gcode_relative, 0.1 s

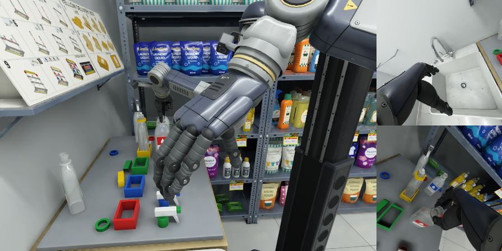R 391 -428 265, 0 0 -100, -37 -93 0, 21, tips 15 29 124, 24 64 126, 7 65 125, -10 40 62, -21 40 55. L 518 197 399, 0 0 -100, -100 0 0, 96, tips 15 12 123, 21 -106 124, 4 -106 125, -13 -107 122, -28 -104 102. Base. Camera 637 416 563, -38 -85 -36, -91 41 -1

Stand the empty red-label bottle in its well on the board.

T1 G91 G1 X5.8 Y10.5 Z10.1 A0.0 B0.0 C4.0 S6.0
T1 M100 (thumb) 0.4 1.8 -0.5
T1 M100 (ring) 0.1 0.5 -1.5
T1 M100 (little) -0.3 -0.1 -1.3
